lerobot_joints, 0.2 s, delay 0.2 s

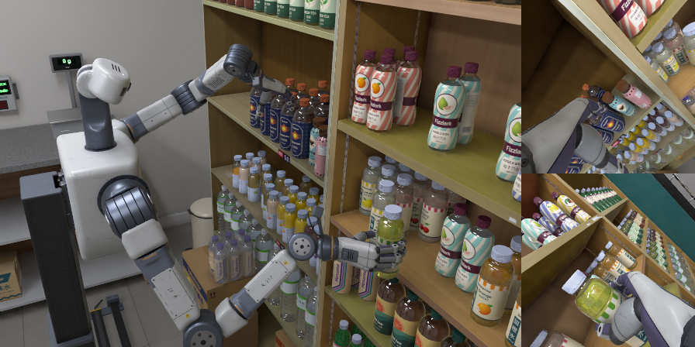R joints 17 24 10 109 -19 -48 123, 644 -464 1279, 100 10 0, 10 -100 0, 52, tips 13 14 124, 21 80 125, 4 81 125, -13 82 121, -27 83 110. L joints 105 16 -63 87 56 -110 49, 586 49 1458, 14 19 -97, -99 8 -12, 96, tips 15 12 123, 21 -106 124, 4 -106 125, -13 -107 122, -28 -104 102. Torso joints 871. Base. Camera -77 -1201 1925, 40 81 -43, 90 -44 0
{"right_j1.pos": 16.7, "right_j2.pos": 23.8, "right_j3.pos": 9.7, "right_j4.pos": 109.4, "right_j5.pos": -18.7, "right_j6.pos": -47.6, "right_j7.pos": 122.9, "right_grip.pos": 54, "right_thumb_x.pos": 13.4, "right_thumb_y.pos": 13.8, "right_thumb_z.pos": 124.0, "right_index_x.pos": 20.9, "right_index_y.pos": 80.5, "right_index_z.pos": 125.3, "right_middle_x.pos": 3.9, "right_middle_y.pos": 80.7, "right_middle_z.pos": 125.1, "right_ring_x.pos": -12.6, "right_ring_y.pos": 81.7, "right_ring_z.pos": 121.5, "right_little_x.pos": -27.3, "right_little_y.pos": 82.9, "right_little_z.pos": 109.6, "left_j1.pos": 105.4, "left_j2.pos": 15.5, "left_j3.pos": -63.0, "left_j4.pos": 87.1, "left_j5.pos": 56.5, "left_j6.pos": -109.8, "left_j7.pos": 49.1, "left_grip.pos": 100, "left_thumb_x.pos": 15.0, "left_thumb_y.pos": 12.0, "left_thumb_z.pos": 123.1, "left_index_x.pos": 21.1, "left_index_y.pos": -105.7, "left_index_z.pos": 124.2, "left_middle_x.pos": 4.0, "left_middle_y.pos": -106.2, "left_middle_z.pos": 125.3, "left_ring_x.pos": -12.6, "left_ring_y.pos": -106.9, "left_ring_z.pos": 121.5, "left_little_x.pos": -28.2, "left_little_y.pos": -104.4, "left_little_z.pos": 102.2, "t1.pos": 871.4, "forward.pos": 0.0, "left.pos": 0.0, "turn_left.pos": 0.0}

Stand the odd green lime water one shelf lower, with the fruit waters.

{"right_j1.pos": 25.9, "right_j2.pos": 25.2, "right_j3.pos": 4.4, "right_j4.pos": 95.2, "right_j5.pos": -16.0, "right_j6.pos": -40.4, "right_j7.pos": 122.9, "right_grip.pos": 38, "right_thumb_x.pos": 19.4, "right_thumb_y.pos": 57.8, "right_thumb_z.pos": 110.0, "right_index_x.pos": 19.9, "right_index_y.pos": 52.3, "right_index_z.pos": 119.1, "right_middle_x.pos": 3.8, "right_middle_y.pos": 63.9, "right_middle_z.pos": 121.1, "right_ring_x.pos": -12.1, "right_ring_y.pos": 74.4, "right_ring_z.pos": 120.6, "right_little_x.pos": -27.3, "right_little_y.pos": 81.9, "right_little_z.pos": 109.6, "left_j1.pos": 105.5, "left_j2.pos": 15.7, "left_j3.pos": -62.9, "left_j4.pos": 87.4, "left_j5.pos": 56.5, "left_j6.pos": -110.0, "left_j7.pos": 49.2, "left_grip.pos": 100, "left_thumb_x.pos": 15.0, "left_thumb_y.pos": 12.0, "left_thumb_z.pos": 123.1, "left_index_x.pos": 21.1, "left_index_y.pos": -105.7, "left_index_z.pos": 124.2, "left_middle_x.pos": 4.0, "left_middle_y.pos": -106.2, "left_middle_z.pos": 125.3, "left_ring_x.pos": -12.6, "left_ring_y.pos": -106.9, "left_ring_z.pos": 121.5, "left_little_x.pos": -28.2, "left_little_y.pos": -104.4, "left_little_z.pos": 102.2, "t1.pos": 871.0, "forward.pos": 0.0, "left.pos": 0.0, "turn_left.pos": 0.0}
